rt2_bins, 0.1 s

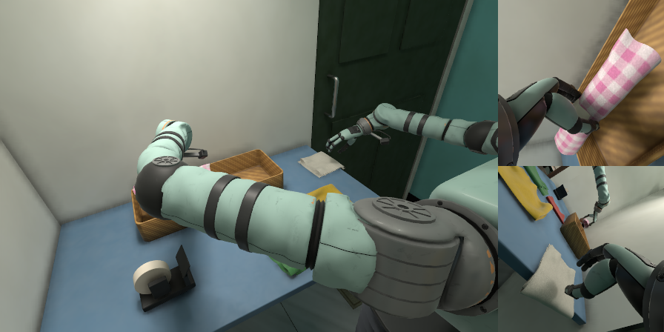R 636 -179 842, 34 37 -87, 7 91 41, 40, tips 12 13 105, 18 66 105, 3 66 105. L 680 417 904, -7 27 -96, -100 1 7, 39, tips 15 -9 105, 17 -60 106, 3 -61 106. Base. Camera -20 436 1370, 77 -31 -56, -42 -91 -8

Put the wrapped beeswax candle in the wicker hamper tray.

0 128 128 128 128 128 128 128 128 128 128 128 128 128 128 128 128 128 129 124 128 128 128 178 128 128 128 128 128 128 128 128 128 128 128 128
